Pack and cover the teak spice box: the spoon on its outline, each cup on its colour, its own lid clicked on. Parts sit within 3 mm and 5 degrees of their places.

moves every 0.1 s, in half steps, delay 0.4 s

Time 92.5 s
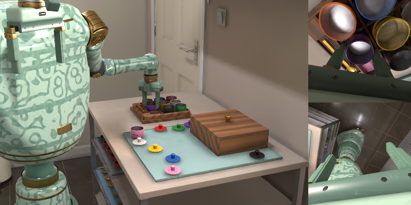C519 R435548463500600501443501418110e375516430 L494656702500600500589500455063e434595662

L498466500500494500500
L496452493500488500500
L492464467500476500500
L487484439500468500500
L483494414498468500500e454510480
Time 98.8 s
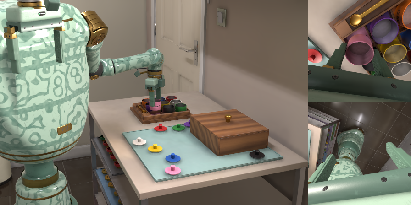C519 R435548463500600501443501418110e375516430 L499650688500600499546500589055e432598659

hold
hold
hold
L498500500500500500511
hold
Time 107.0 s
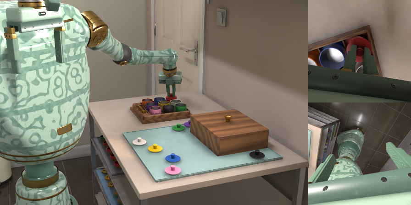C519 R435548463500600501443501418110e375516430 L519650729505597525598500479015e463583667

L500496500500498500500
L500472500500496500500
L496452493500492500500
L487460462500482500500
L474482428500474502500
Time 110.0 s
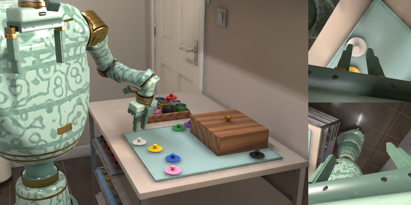C519 R435548463500600501443501418110e375516430 L482649614482597519572500569030e449596662

L498500500
L498504500
L500526502
L502548501e459542467
L502552501500500498500e457542465
L500540500e467528475
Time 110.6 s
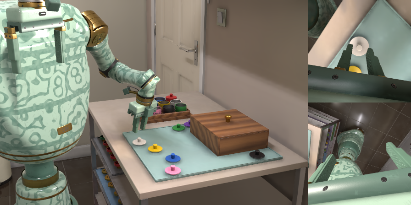C519 R435548463500600501443501418110e375516430 L482649613482597519572500570030e449596662

L500522500e484512485
Le495504495
hold
hold
L500498500500500500478
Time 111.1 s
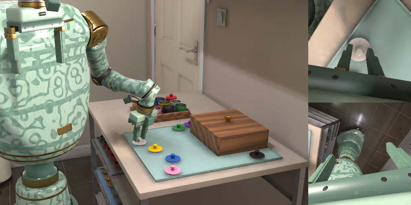C519 R435548463500600501443501418110e375516430 L482660613482597518572500570030e441604655

hold
hold
hold
L499496502
L499474502500502500500
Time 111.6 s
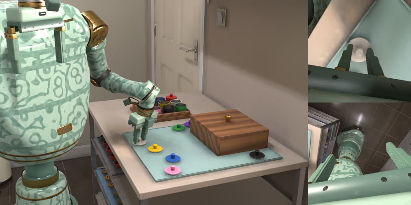C519 R435548463500600501443501418110e375516430 L482660613482597518572500570016e441604655

L502452508500504500500e525472527
L517454537500510500500e511466530
L532468571500514500500e488468528
L540478589500512500500e478478518
L544486594500510500500e478488510
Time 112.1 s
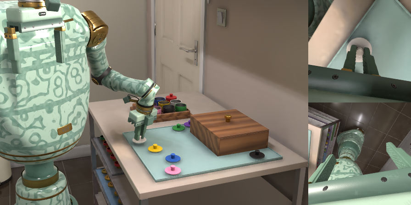C519 R435549463500600501443501418110e375516430 L483654615483597519573500568015e444601658

L544488594502512500500e481494505
L544490594502512500500e485500499
L544490594502512500500e493502498
L544490596501514498500e501504498
L544490596501514498500e507506496
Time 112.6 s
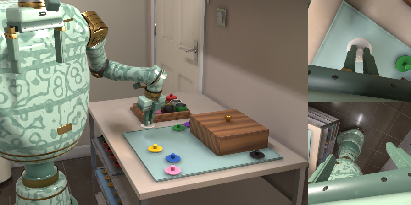C519 R435548463500600501443501418110e375516430 L494649639484597520581501559015e439595663

L544490594501512498500e516506496
L544490596502512500500e524502498
L544490594502514500500e531500499
L544490596503514497500e535498500
L544490594501512498500e540494503
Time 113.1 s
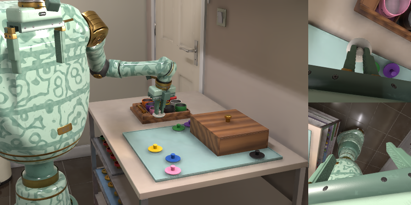C519 R435548463500600501443501418110e375516430 L506646664487597521587501549015e440596662

L545490594501512498500
L544490594502514500500
L540490589504512499500
L537490577503510497500
L526494557501508498500
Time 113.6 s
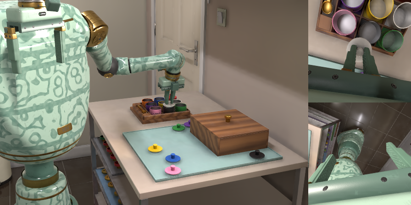C519 R435549463500600501443501418110e375516430 L518643690490597522592501538015e451594663

L517496537502506500500
L509498520
L505498511502502500500
hold
L500500502
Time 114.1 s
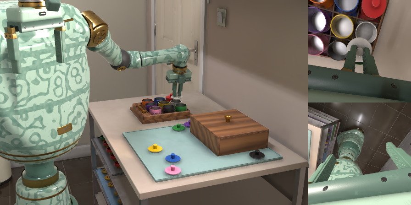C519 R435548463500600501443501418110e375516430 L525641706492597524595500531015e462588665

hold
hold
L494506524
L488516544
L491524537
L496526517
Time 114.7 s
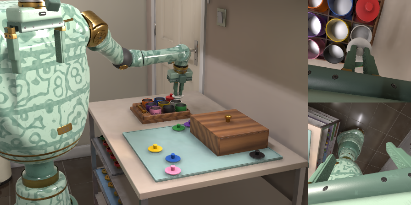C519 R435548463500600501443501418110e375516430 L526641707492597525595500531015e463587665

L499526504
L498524500
L500526500
L500530500
L500528500
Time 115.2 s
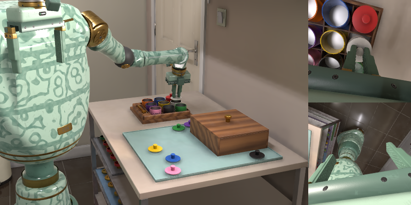C519 R435549463500600501443501418110e375516430 L524648714492597525595500531015e465586665

L498534500
hold
L498530500
L499516502
L499502502
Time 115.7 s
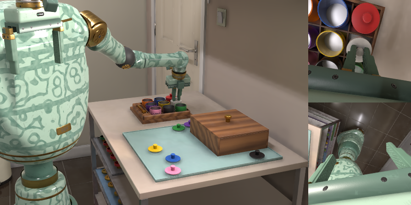C519 R434549462500600501443501418110e375516430 L524650714492596526595500530015e467586664

L499498502
hold
hold
hold
L500498500
L500498500500500500515
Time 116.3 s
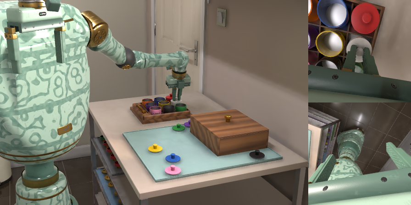C519 R435548463500600501443501418110e375516430 L524650714492597524595500531015e466587664

hold
hold
hold
L500496500
L500472498500498500500
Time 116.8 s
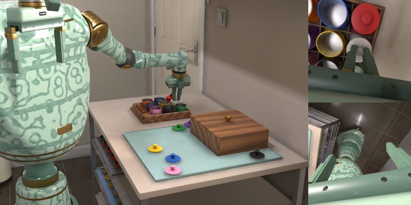C519 R435548463500600501443501418110e375516430 L524650714492597524595500531031e466586664

L498450490
L495458454500496500500
L492482416498494500500
L491496397498494500500
L492504393499494502500
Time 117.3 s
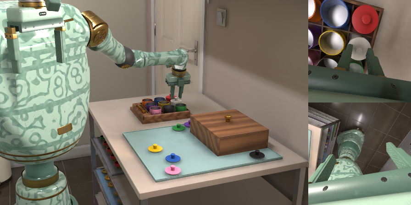C519 R435548463500600501443501418110e375516430 L524644713492597525595500531030e464586665

L492506391499494502500
L492506391498494500500e486524485
L492506391498494500500e490520486
L492508393498494500500e498512490
L492508391499494502500e505504495
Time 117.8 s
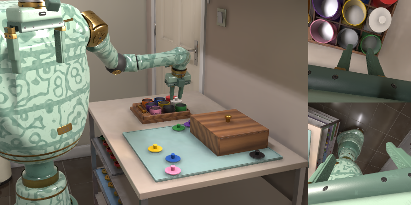C519 R435548463500600501443501418110e375516430 L522642687491597525593500536030e455593663

L492508391497494503500e514500499
L492506391496494501500e520496499
L492506393498492500500e529492499
L492506391498492500500e538490497
L492506391499494502500e548492493
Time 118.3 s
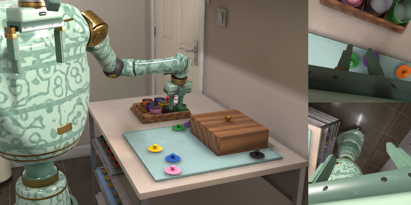C519 R435549463500600501443501418110e375516430 L520644658490597524591500541030e455596661

L492506393499494502500e554492487
L492506391498494500500e558496478
L492506391498494500500e558500469
L492506391498494500500e560506461
L492504391498494500500e558514449
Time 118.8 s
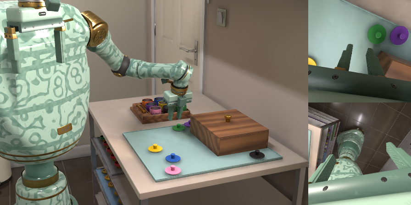C519 R435548463500600501443501418110e375516430 L518646627488596523588499547030e466594659

L492504391498494500500
L494504390498494500500e557510439
L492506393498494500500
L494504407498494500500
L494502423498494500500e535504448
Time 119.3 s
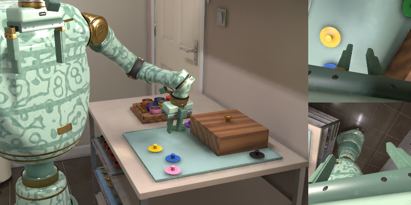C519 R435548463500600501443501418110e375516430 L516648601487596523586499552030e482596647

L494502450e525498467
L498500476
L499500486
L500500490
hold
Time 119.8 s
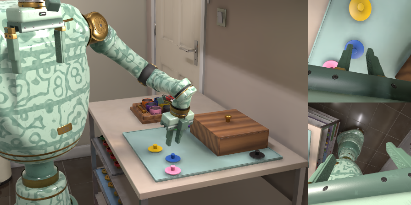C519 R435549463500600501443501418110e375516430 L514649578486597522583499556030e493597633

hold
hold
L500528502
L501554504
L501556504500498500500
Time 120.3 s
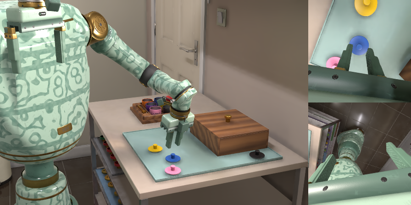C519 R435549463500600501443501418110e375516430 L514649577486597521583500556030e493598631

L500542502
L500522500
Le491510496
L500500500
hold
